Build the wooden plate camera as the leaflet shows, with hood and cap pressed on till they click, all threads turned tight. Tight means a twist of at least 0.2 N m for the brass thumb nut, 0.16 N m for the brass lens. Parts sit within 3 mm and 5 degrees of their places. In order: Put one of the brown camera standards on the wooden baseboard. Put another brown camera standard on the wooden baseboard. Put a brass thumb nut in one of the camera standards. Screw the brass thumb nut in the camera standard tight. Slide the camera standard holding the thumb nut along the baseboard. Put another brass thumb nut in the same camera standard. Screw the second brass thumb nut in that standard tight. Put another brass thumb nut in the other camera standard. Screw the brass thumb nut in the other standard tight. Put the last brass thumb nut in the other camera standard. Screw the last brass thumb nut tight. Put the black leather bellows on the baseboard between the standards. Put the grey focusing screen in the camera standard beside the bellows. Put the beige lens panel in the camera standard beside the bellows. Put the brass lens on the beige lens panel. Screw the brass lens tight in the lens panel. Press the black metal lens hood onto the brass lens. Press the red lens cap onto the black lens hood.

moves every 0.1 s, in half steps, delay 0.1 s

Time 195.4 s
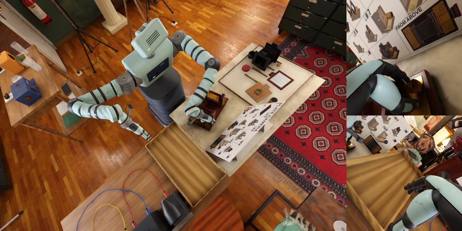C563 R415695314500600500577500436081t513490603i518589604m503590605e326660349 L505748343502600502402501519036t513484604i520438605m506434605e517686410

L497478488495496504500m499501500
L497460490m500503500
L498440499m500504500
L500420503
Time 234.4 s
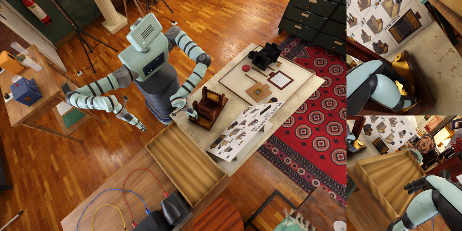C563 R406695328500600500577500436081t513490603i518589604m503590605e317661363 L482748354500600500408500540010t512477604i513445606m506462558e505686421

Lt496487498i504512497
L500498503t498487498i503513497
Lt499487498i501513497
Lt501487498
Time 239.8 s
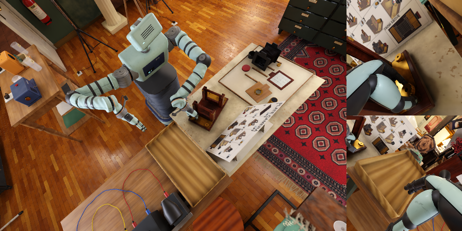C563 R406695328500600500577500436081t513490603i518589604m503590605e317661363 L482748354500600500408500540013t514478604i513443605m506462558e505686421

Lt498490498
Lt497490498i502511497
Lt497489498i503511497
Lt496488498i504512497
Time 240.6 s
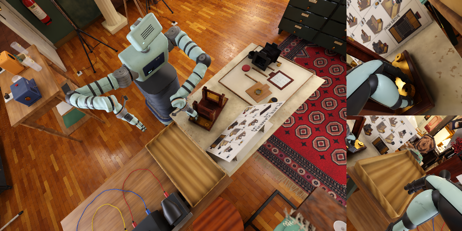C563 R406695328500600500577500436081t513490603i518589604m503590605e317661363 L482748354500600500408500540007t504475605i522447606m506462558e505686421

L500498503t497497499i503503499
Lt496500499i504499499
Lt496501500i504498500
Lt499503500i500496500
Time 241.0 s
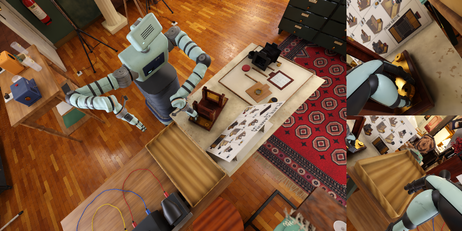C563 R406695328500600500577500436081t513490603i518589604m503590605e317661363 L482748354500600500408500540005t499473604i527449605m506462558e505686421

Lt506506500i494493500
Lt513507500i488493500
Lt514506500i486495500
Lt510501500i491500500
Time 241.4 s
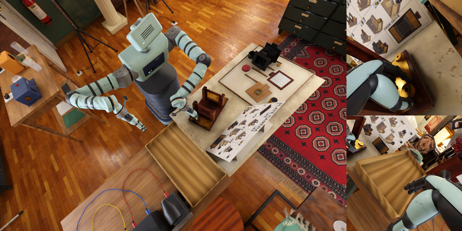C563 R406695328500600500577500436081t513490603i518589604m503590605e317661363 L482748354500600500408500540014t507479605i519442606m506462558e505686421

Lt505494499i496506499
Lt502489498i500511498
Lt501488498i501512498
Lt498490498
Lt497490497i502511497
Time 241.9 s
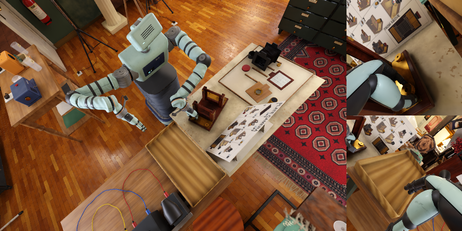C563 R406695328500600500577500436081t513490603i518589604m503590605e317661363 L482748354500600500408500540011t514477604i512445606m506462558e505686421

Lt497490497i504511497
Lt496489498
Lt496488498i505512497
Lt497487498i504512497
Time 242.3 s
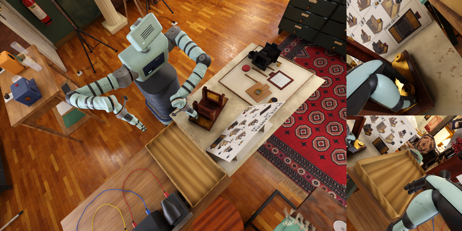C563 R406695328500600500577500436081t513490603i518589604m503590605e317661363 L482748354500600500408500540010t509476605i516445606m506462558e505686421

Lt498486498i503513497
Lt499486498i501513497
hold
Lt496499499i503501499
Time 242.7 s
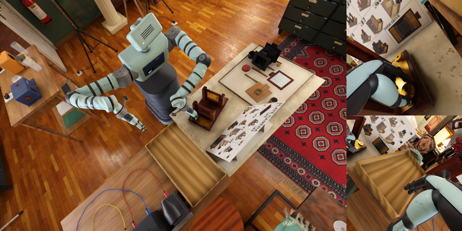C563 R406695328500600500577500436081t513490603i518589604m503590605e317661363 L482748354500600500408500540004t502473605i524449606m506462558e505686421

Lt495501500i504498500
Lt497503500i502497500
Lt503505500i497494500
Lt511507500i490493500
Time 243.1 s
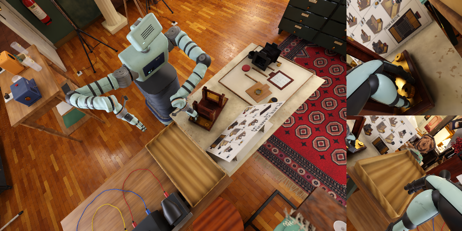C563 R406695328500600500577500436081t513490603i518589604m503590605e317661363 L482748354500600500408500540007t498474605i527448606m506462558e505686421

Lt515507500i486494500
Lt512503500i489498500
Lt507497499i494503499
Lt503491498i499510498
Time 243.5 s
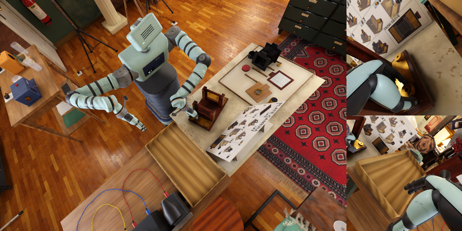C563 R406695328500600500577500436081t513490603i518589604m503590605e317661363 L482748354500600500408500540016t513480605i513441606m506462558e505686421

Lt501488498i501512498
Lt498490498i502511498
hold
Lt497490497i503511497
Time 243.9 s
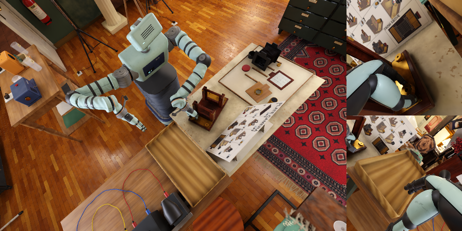C563 R406695328500600500577500436081t513490603i518589604m503590605e317661363 L482748354500600500408500540011t513477604i513445606m506462558e505686421

Lt497489497i504511497
Lt496488498i505512497
Lt496487498i504512497
Lt497487498i503513497
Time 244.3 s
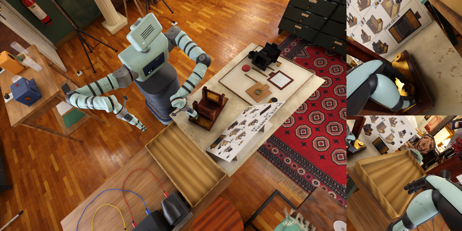C563 R406695328500600500577500436081t513490603i518589604m503590605e317661363 L482748354500600500408500540009t508476604i518446606m506462558e505686421

Lt499486498i501513497
hold
Lt497498500i503502500
Lt495501500i504499500
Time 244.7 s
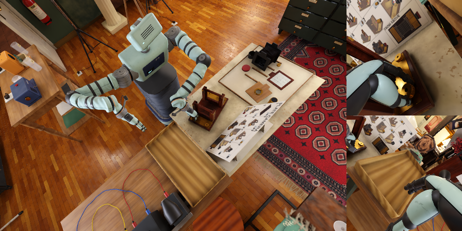C563 R406695328500600500577500436081t513490603i518589604m503590605e317661363 L482748354500600500408500540004t501472604i524449606m506462558e505686421

L500498503t496502500
Lt501504499i500496499
Lt508507500i493493500
Lt514507500i488492500
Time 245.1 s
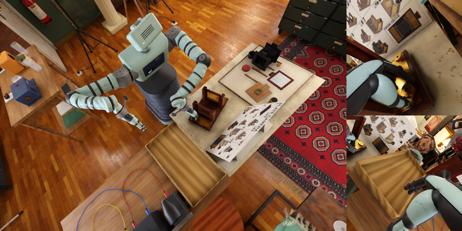C563 R406695328500600500577500436081t513490603i518589604m503590605e317661363 L482749354500600500408500540008t499475604i526447605m506462558e505686421

Lt514505500i487495500
Lt509499499i492501499
Lt504493499i497508499
Lt501488498i500512498
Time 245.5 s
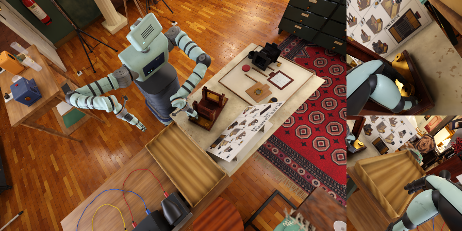C563 R406695328500600500577500436081t513490603i518589604m503590605e317661363 L482748354500600500408500540014t514479604i513442605m506462558e505686421

Lt498489498i501512498
hold
Lt497490498i503511497
Lt497490498i504512497
Lt496489498i505512497
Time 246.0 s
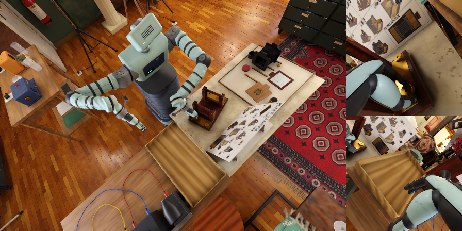C563 R406695328500600500577500436081t513490603i518589604m503590605e317661363 L482748354500600500408500540011t513477604i513444606m506462558e505686421

Lt495488498i504512497
Lt496487498i503513497
Lt498486498i502513497
Lt499486498i500513497
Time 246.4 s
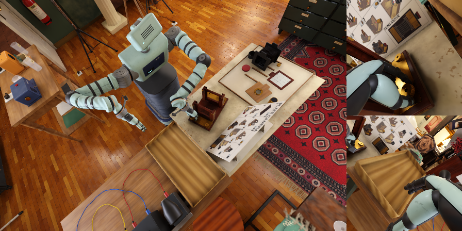C563 R406695328500600500577500436081t513490603i518589604m503590605e317661363 L482748354500600500408500540008t505475605i521447606m506462558e505686421

Lt496496499i503503499
Lt496499499i504500499
Lt495501499i504499499
Lt498503500i501497500
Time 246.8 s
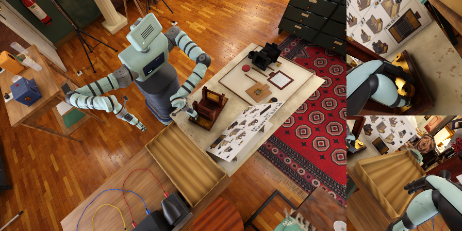C563 R406695328500600500577500436081t513490603i518589604m503590605e317661363 L482748354500600500408500540005t499473604i526449605m506462558e505686421

Lt504506500i495494500
Lt512508500i489493500
Lt515506500i486494500
Lt512502500i490499500
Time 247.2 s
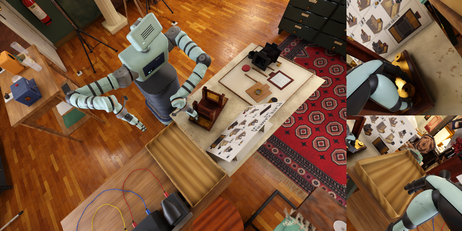C563 R406695328500600500577500436081t513490603i518589604m503590605e317661363 L482748354500600500408500540014t506479604i520442605m506462558e505686421

Lt506496499i495505499
Lt502490498i500511498
Lt501488498i502512498
Lt498490498i502511498
Lt497490498
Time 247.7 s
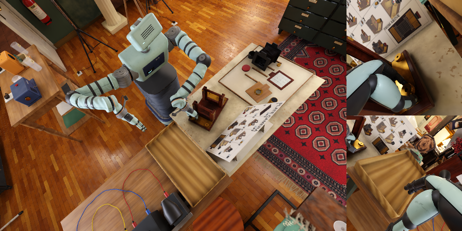C563 R406695328500600500577500436081t513490603i518589604m503590605e317661363 L482748354500600500408500540011t514477604i513444605m506462558e505686421

Lt497490498i503511497
Lt497489498i504511497
Lt496488498i504512497
Lt496487498i504512497
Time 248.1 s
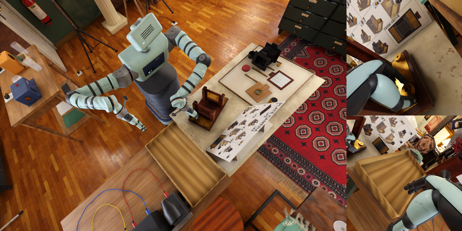C563 R406695328500600500577500436081t513490603i518589604m503590605e317661363 L482748354500600500408500540010t510477604i516445606m506462558e505686421

Lt497486498i503513497
Li502513497
Lt500487498i499512497
Lt496498500i502501500
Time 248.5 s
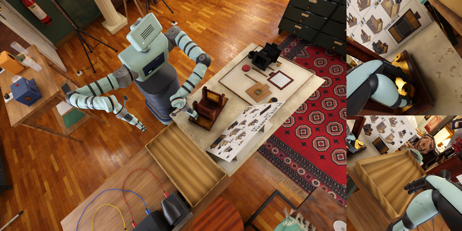C563 R406695328500600500577500436081t513490603i518589604m503590605e317661363 L482748354500600500408500540005t503474605i523448606m506462558e505686421

Lt495501500i504498500
Lt496502500
Lt502504499i499495499
Lt509507500i491493500
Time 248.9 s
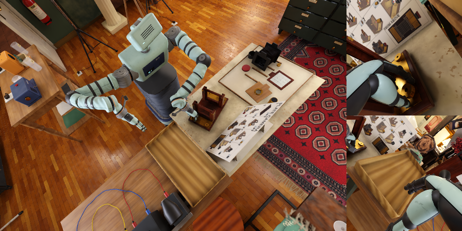C563 R406695328500600500577500436081t513490603i518589604m503590605e317661363 L482749354500600500408500540006t498474605i528448606m506462558e505686421

Lt514507500i486493500
Lt513504499i488497500
Lt508498499i493502499
Lt503492499i498509499
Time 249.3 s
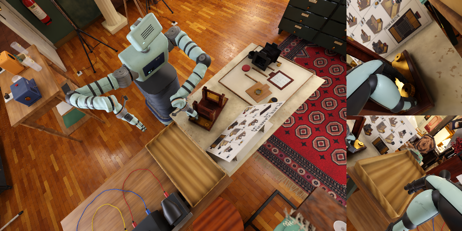C563 R406695328500600500577500436081t513490603i518589604m503590605e317661363 L482748354500600500408500540016t512480604i514441605m506462558e505686421

Lt501488498i501512498
Lt499490498i502511498
Lt498490498
Lt497490497i502511497
Li504511497
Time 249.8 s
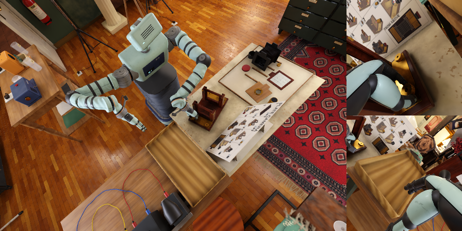C563 R406695328500600500577500436081t513490603i518589604m503590605e317661363 L482748354500600500408500540011t513477604i513444605m506462558e505686421

Lt496489498i504512497
Lt496488498i504512497
Lt497487498i503513497
Lt498486498i502513497
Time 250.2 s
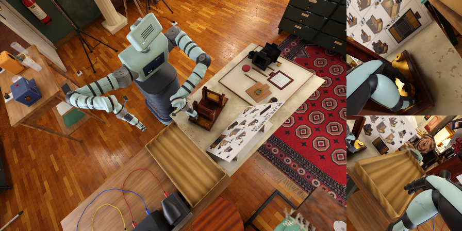C563 R406695328500600500577500436081t513490603i518589604m503590605e317661363 L482748354500600500408500540010t509476604i517445606m506462558e505686421

hold
Lt497497500i503503500
Lt496500500i504500500
Lt496501500i505499500
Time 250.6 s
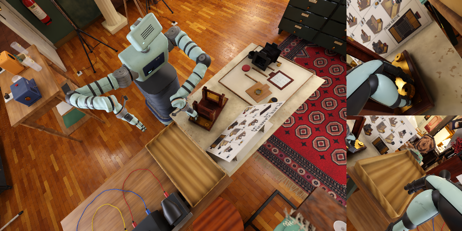C563 R406695328500600500577500436081t513490603i518589604m503590605e317661363 L482748354500600500408500540005t501473604i524449606m506462558e505686421

Lt500503500i501496500
Lt506506500i494493500
Lt512507500i487493500
Lt514506499i486495499
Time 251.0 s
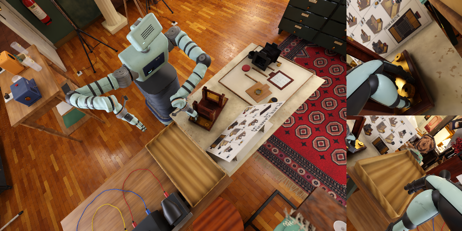C563 R406695328500600500577500436081t513490603i518589604m503590605e317661363 L482749354500600500408500540009t500475605i526445606m506462558e505686421

Lt510501499i491500499
Lt505495499i496506499
Lt502489498i501511498
Lt501488498i502512498
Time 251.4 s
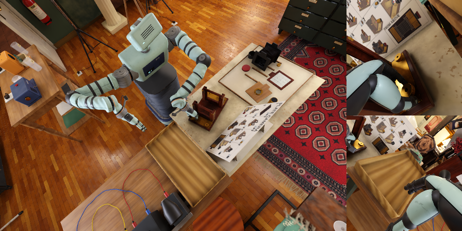C563 R406695328500600500577500436081t513490603i518589604m503590605e317661363 L482748354500600500408500540014t514479604i512443605m506462558e505686421

Lt498490498
Lt497490498
Lt496490498i503511497
Lt496489498i504512497
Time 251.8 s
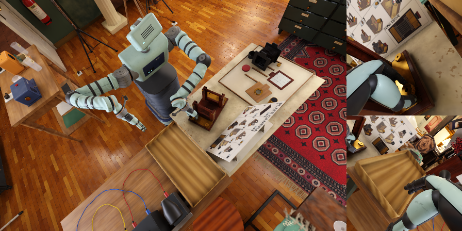C563 R406695328500600500577500436081t513490603i518589604m503590605e317661363 L482748354500600500408500540011t513477604i513444606m506462558e505686421

Lt496488498i504512497
Lt497487498i504513497
Lt498487498i503513497
Lt500486498
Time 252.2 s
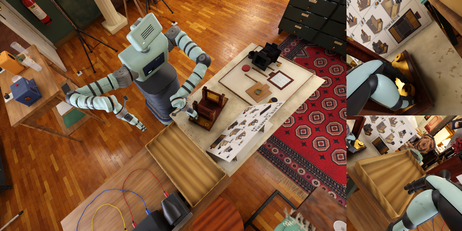C563 R406695328500600500577500436081t513490603i518589604m503590605e317661363 L482748354500600500408500540008t506475605i519446606m506462558e505686421

Li499512497
Lt496499500i503501500
Lt495502500i504498500
Lt497503500i502497500
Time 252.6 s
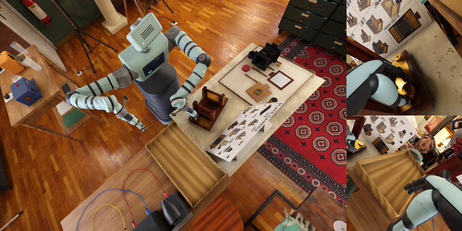C563 R406695328500600500577500436081t513490603i518589604m503590605e317661363 L482748354500600500408500540003t501472604i525450606m506462558e505686421

L500498503t503506500i497494500
Lt511507500i491493500
Lt515507500i487494500
Lt512503499i489498499
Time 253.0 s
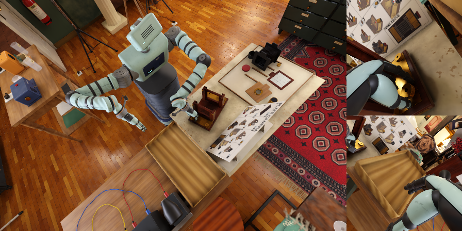C563 R406695328500600500577500436081t513490603i518589604m503590605e317661363 L482749354500600500408500540011t502477605i523444606m506462558e505686421

Lt507497499i494504499
Lt503491498i499509498
Lt501488498i501512498
Lt498489498
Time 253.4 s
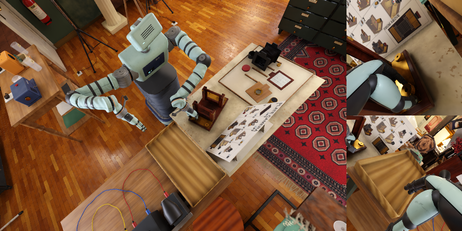C563 R406695328500600500577500436081t513490603i518589604m503590605e317661363 L482749354500600500408500540012t514478604i513444605m506462558e505686421

Li502511498
Lt497490498i503511497
Lt496489498i504512497
Lt495488498i504512497
Lt496487498i504512497
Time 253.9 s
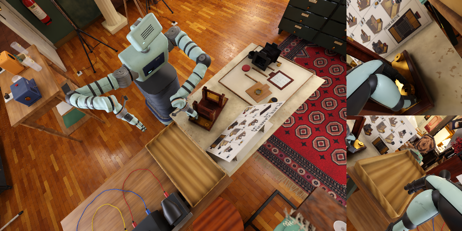C563 R406695328500600500577500436081t513490603i518589604m503590605e317661363 L482749354500600500408500540011t512477605i515445606m506462558e505686421

Lt497486498i503513497
Lt498486498i501513497
Li499513497
Lt496497499i502502499
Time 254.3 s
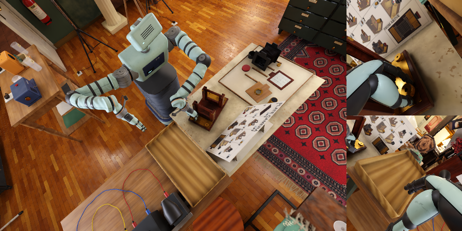C563 R406695328500600500577500436081t513490603i518589604m503590605e317661363 L482748354500600500408500540007t505474605i522447606m506462558e505686421

Lt495501499i504499499
Li504498499
Lt501504500i500496500
Lt508507500i493493500
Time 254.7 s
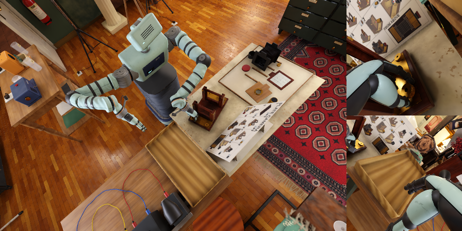C563 R406695328500600500577500436081t513490603i518589604m503590605e317661363 L482749354500600500408500540005t499473604i526449605m506462558e505686421

Lt513507500i487493500
Lt514505500i487495500
Lt509500500i492501500
Lt504493499i497508499
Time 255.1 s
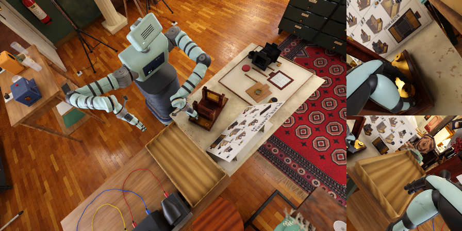C563 R406695328500600500577500436081t513490603i518589604m503590605e317661363 L482749354500600500408500540016t510480604i516441605m506462558e505686421

Lt501488498i500513498
Lt498489498i501512498
Li502511498
Lt498490497i503511497
Lt498489498i504511497
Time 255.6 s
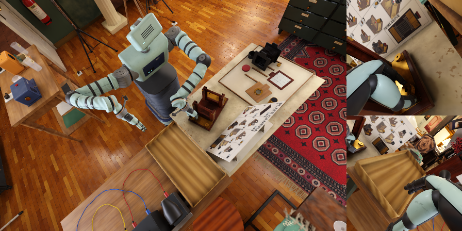C563 R406695328500600500577500436081t513490603i518589604m503590605e317661363 L482749354500600500408500540011t513477604i512444606m506462558e505686421

Lt497489498i504511497
Lt496488498i504512497
Lt497487498i503512497
Lt498486498i502513497
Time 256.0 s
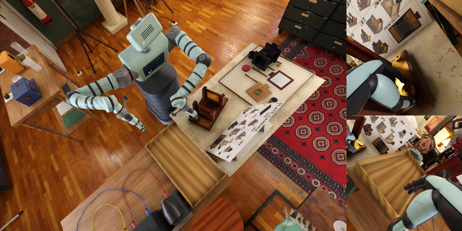C563 R406695328500600500577500436081t513490603i518589604m503590605e317661363 L482749354500600500408500540010t509477605i517445606m506462558e505686421

hold
Lt496497499i503503499
Lt496499499i504500499
Lt495501499i504499499
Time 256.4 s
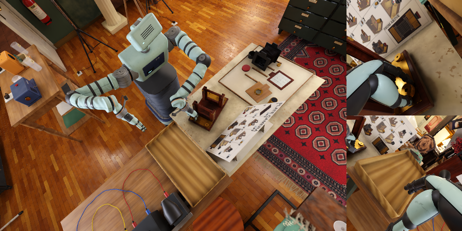C563 R406695328500600500577500436081t513490603i518589604m503590605e317661363 L482748354500600500408500540006t503474605i523448606m506462558e505686421

Lt498502500i501497500
Lt504505500i495494500
Lt511507500i490493500
Lt514506500i487495500
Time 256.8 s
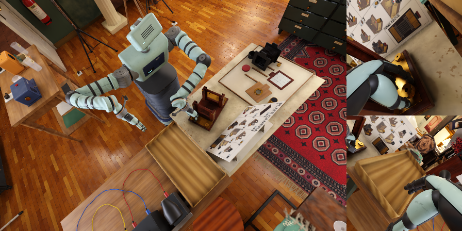C563 R406695328500600500577500436081t513490603i518589604m503590605e317661363 L482749354500600500408500540009t500476604i525445605m506462558e505686421

Lt511502500i491499500
Lt506495499i496505499
Lt502489498i500511498
Lt501488498i501513498
